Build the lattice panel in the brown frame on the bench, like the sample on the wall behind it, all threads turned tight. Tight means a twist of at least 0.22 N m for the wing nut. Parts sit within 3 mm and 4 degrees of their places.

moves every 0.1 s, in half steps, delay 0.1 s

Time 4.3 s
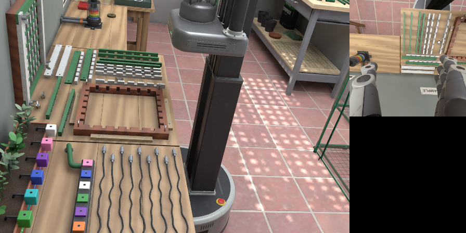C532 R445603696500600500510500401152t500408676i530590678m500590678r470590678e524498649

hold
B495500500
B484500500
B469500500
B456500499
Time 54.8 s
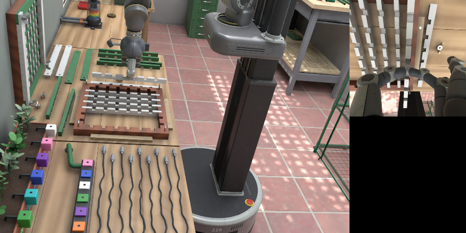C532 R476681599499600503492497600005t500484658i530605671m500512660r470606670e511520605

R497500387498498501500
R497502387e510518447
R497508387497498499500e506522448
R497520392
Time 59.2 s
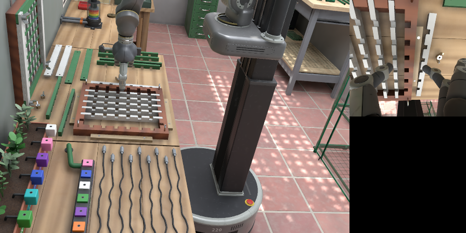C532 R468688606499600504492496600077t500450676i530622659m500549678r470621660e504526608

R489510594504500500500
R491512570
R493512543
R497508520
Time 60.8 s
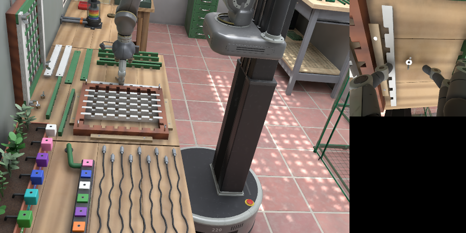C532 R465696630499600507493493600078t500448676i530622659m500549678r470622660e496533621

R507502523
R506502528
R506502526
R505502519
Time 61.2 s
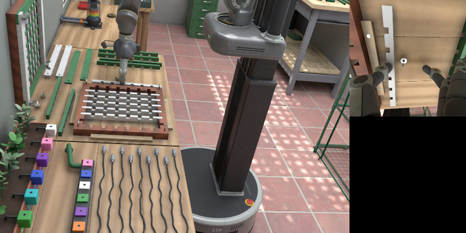C532 R466697634499600506493494600078t500448676i530622659m500549678r470622660e496533624

R506500515
R504490509
R501480504
R500474500
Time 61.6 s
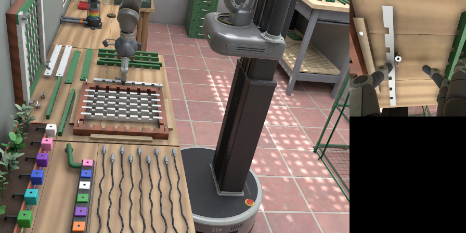C532 R467696637499600506493494600078t500448676i530622659m500549678r470622660e496532627

R500474500
R500484500
hold
hold
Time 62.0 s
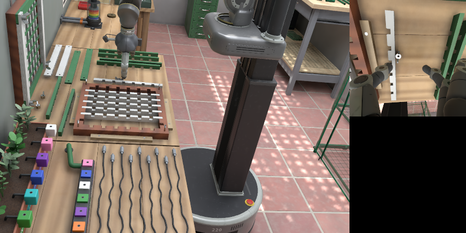C532 R467691637499600507493493600078t500448676i530622659m500549678r470622660e500528626

R501500497t500504498i500503498m500496498r500503497
R504500494t500510490m500488486
R508500486t500512485m500488485
R510500481t500512484m500488485
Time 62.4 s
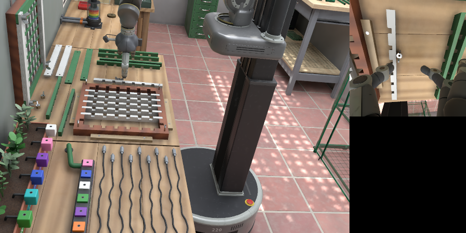C532 R468691636499600507493493600062t500455671i530624658m500540671r470621660e500528626

R512500480497500499500t500510489m500490492
R514500480m500489496
R514502480t500504498m500489499
R513508478498500501500t500502500m500495500
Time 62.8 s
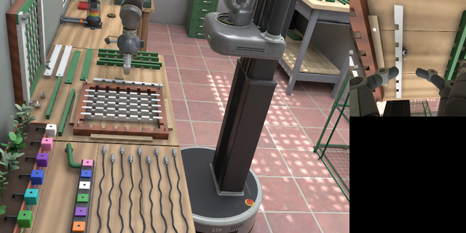C532 R470691632500600506493494600036t500468657i530625657m500528660r470621660e500528624

R511516479t500504502m500495501
R511524483497502499500t500506501m500497500
R509522486t500506501
R505514490498500501500t500505500m500499500
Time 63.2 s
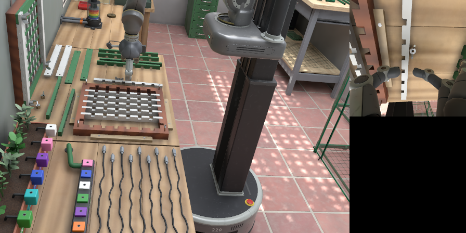C532 R473695628500600504494496600027t500472658i530625657m500522660r470621660e499530621

R502506495t500504500
Rt500500499i500499501m500498499r500503497
Rt500501499i500494505m500496498r500499500
R500500500i500500501m500499500r500504497
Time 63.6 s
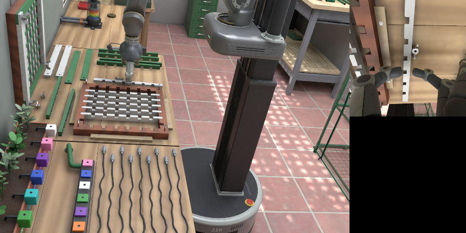C532 R473696627500600504494496600022t500475658i530624657m500520660r470621661e497531621

R500502500t500502499i500497503m500497499r500502498
R500506500t500502501i500503497m500502501r500505496
R500510500r500505496
R500518500m500503501
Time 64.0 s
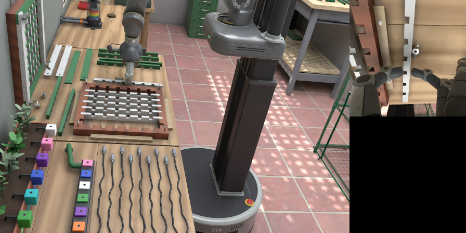C532 R473697627500600504494496600019t500476657i530622659m500519659r470620661e497532621

R500524500
R500522500
R500514500r500501499
hold
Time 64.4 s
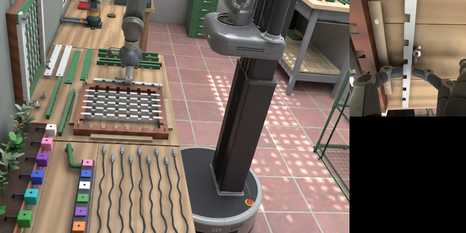C532 R473702626500600504494496600021t500477658i530624657m500521660r470624657e494536621

R502502499
hold
Rt500504500m500496500
R501502502t500505500m500495500
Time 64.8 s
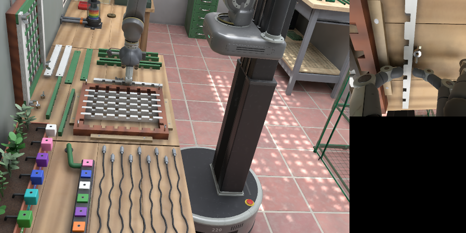C532 R473702626500600503494497600020t500478658i530624657m500521660r470625657e494536621

R501502502m500495500
Rt500504500m500495500
Rt500499500m500499500
Rt500500499i500498502m500497498r500497503
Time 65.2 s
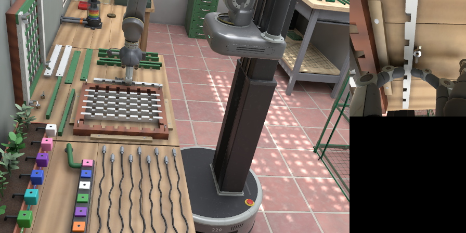C532 R473702626500600503494497600013t500481658i530624657m500517660r470625657e494536622

Rt500501499i500496504m500496498r500493506
R500494500t500502499i500494505r500493506
R500488500i500492506r500493505
R501490502i500492506r500494505
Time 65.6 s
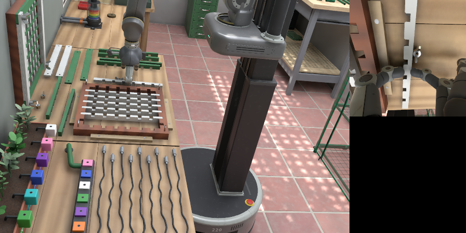C532 R473701626500600504494496600013t500480658i530620661m500516660r470619662e494536621

Rt500503499i500493505r500493505
R500498500i500494504r500493505
Ri500494504r500498502
Ri500495504r500498501
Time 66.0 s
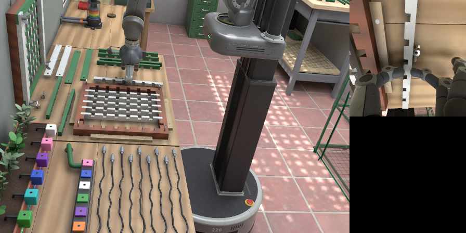C532 R473700627500600504494496600013t500480658i530611667m500516660r470611668e495535621

hold
R499490498i500496503m500496498r500499500
R500472494r500497501
R501450476r500496502e533460491
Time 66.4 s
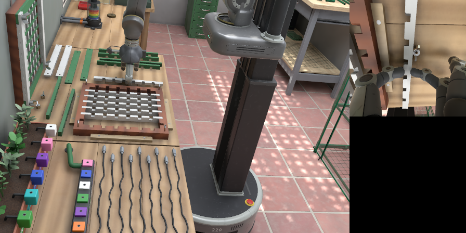C532 R473699626500600504494496600013t500480658i530607670m500516660r470609669e495534621

R503430447e549444472
R503432419500498500500
R503452396
R503476385501498497500
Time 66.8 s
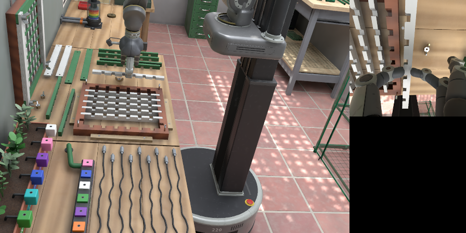C532 R474685612499600504493496600013t500480658i530606671m500516660r470606670e505523615

R504492383
R504500383
R504500383500498500500
R504500383
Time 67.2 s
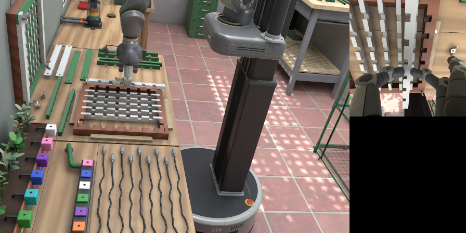C532 R475683586500600505492495600013t500480658i530606671m500516660r470606670e511523597

R504500383
R505502385500498500500e517522444
R505506385e515526445
R504518389498498501500
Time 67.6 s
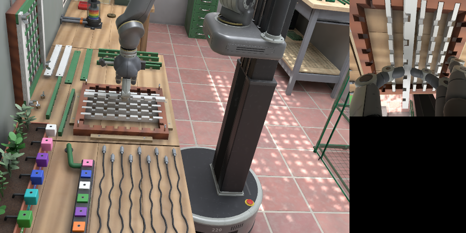C532 R476683560500600505491495599013t500480658i530606671m500516660r470606671e516527581

R503536398
R503544424500498500500
R500538455
R499522481
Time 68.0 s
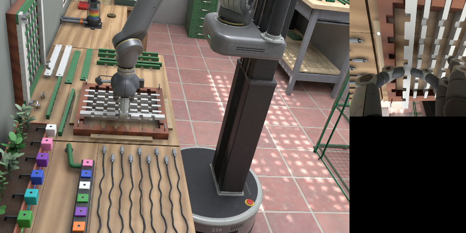C532 R477691540500600506489494599013t500480658i530606671m500516660r470606671e518536568

R500508496
hold
hold
hold
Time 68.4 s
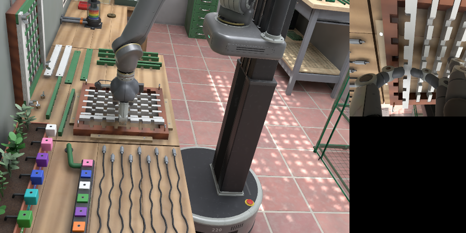C532 R477693538500600505489495599013t500480658i530606671m500516660r470606671e517539566

R499502503496500500500
R499506503
R499508503
R500508500t500502499m500497499
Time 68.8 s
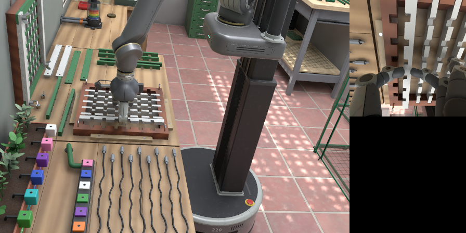C532 R476694539500600503489497599013t500480658i530606671m500516660r470606671e516539567

Rt500501500m500499500
Rt500499500m500501500
Rt500497500m500502500
Rt500496500m500504500
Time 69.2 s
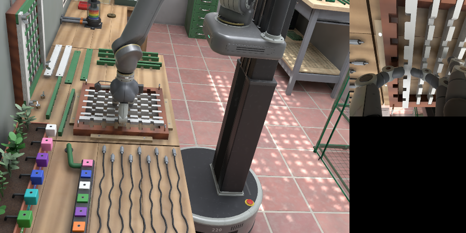C532 R476695539500600503489497599013t500480658i530606671m500517660r470606671e516540567

Rt500497500m500503500
Ri500506496r500506496
R500500500i500512491r500512492
Ri500515489r500515490
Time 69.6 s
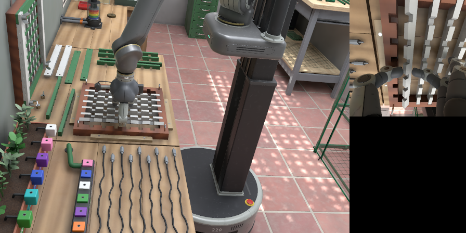C532 R476695539500600503489497599019t500477658i530608670m500520660r470608669e516540567

Ri500512491r500512491
Ri500508494r500508494
Ri500505496
Rr500503498
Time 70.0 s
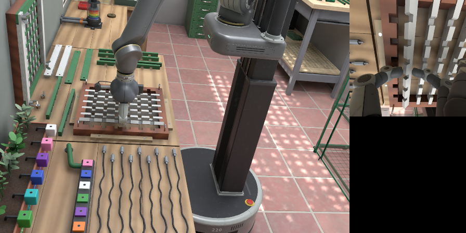C532 R476695539500600503489497599020t500477658i530623658m500520660r470624658e516540567

Rt500501500
R501502502498500501500
R499506503r500501499
R499506503498500501500r500502498
R500506500
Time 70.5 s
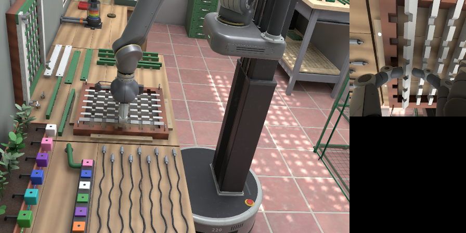C532 R476695539500600503489497599019t500478658i530624657m500520660r470623659e515540567

R500506504
R498504507r500503497
R498502507
R500500506
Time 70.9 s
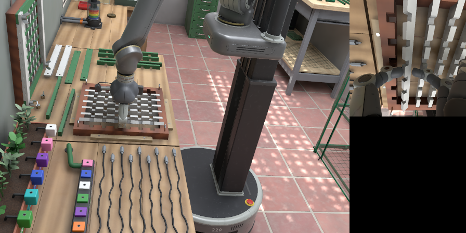C532 R476697540500600502489498599019t500477658i530624657m500520660r470623659e515541567

R500498506
R500496506
R500494506t500501499
R498492507
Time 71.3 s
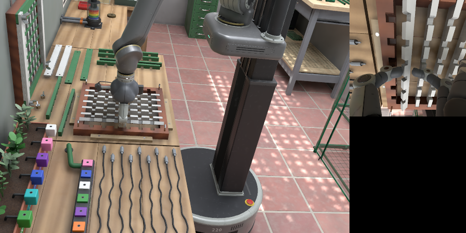C532 R476696540500600502489498599020t500477658i530624657m500520660r470623659e515540568

R498492507t500502499
R498490507
R500492506
R500494504t500502499
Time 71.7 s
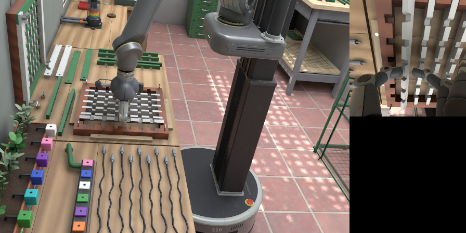C532 R476694541500600502489498599020t500477658i530624657m500520660r470623659e515539569

R499496503
hold
Rt500500501
Rt500503501m500496500r500502498
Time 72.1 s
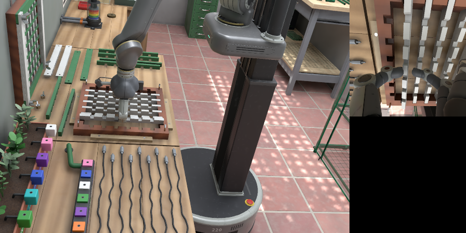C532 R476693542500600502489498599018t500478657i530624657m500520660r470623659e515538569

Rt500504501m500495500
Rt500499500m500495500
Rt500498500m500495500
Rm500495500
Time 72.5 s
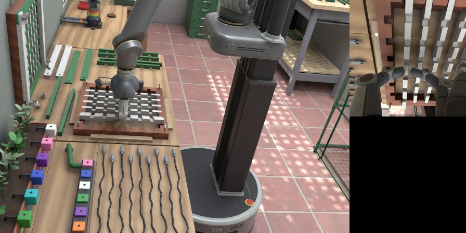C532 R476693542500600502489498599012t500481658i530624657m500516660r470622660e515538569

Rt500499500m500495500
Rm500495500
Rt500502499m500499499
Rt500504499i500497503m500497498r500501499
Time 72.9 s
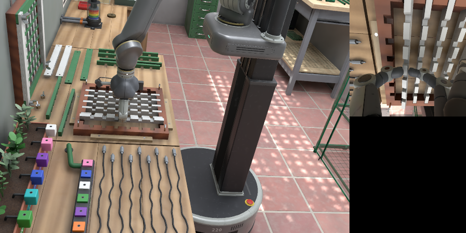C532 R476693542500600502489498599009t500478658i530624657m500510660r470622660e515538569

Rt500505499i500493506m500497498r500498502
Rr500496503
Ri500494505m500497499r500495504
R500500500i500494504r500496503
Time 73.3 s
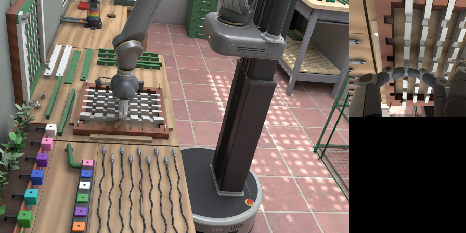C532 R476693542500600502489498599005t500481658i530619662m500509660r470619662e515538569

R502496499i500495504r500495504
R501492497i500495503
R500490494t500503499i500495503m500496498
R499490492i500498501r500500499
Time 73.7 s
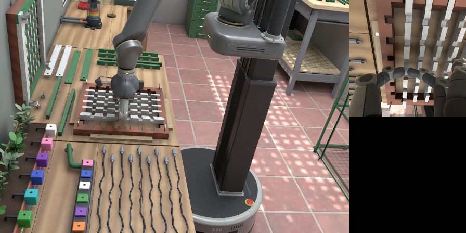C532 R476692542500600502489498599005t500481658i530613666m500509660r470614666e516537569

R500492496i500496503r500501499
Ri500495503r500501499
Ri500496502r500495503
Ri500499500r500495503
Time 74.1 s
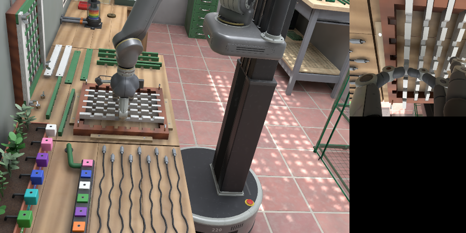C532 R476691541500600502489498599005t500481658i530608670m500509660r470614666e517536569

R500502500497500499500i500499500
R503510501489500498500r500496502
R503516503482500498500
R501512504
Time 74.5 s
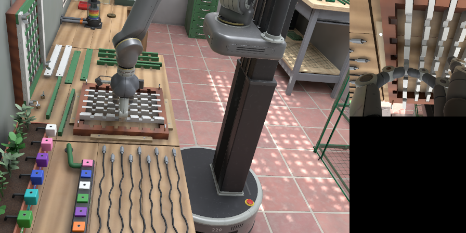C532 R476692540500600498489502599005t500481658i530605671m500509660r470608669e514537572

R501506502496500500500
R499504498
R496504500
R496506501
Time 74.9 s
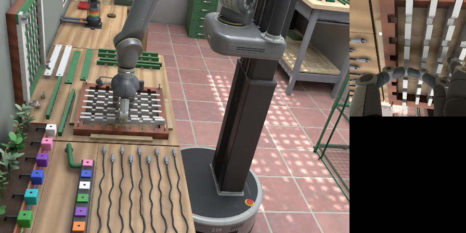C532 R476694540501600493489507599005t500481658i530605671m500509660r470606671e510537575

R500508500503500501500
R502512499504500500500
R502512499507500502500
R500512500507500502500
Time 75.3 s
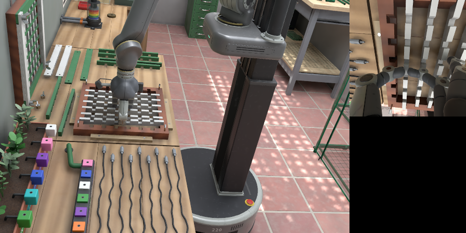C532 R476696540500600495489505599005t500481658i530605671m500509660r470606671e511539574

R500510500504500500500
hold
hold
hold
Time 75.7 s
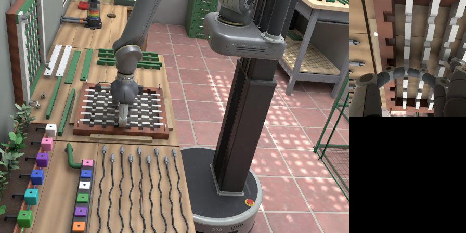C532 R476698541500600498489502599005t500481658i530605671m500509660r470606671e512541570

hold
Rt500502499m500498499
R500498500t500500499m500499500
R502488499t500498500m500502500
R501480504t500499500m500501500
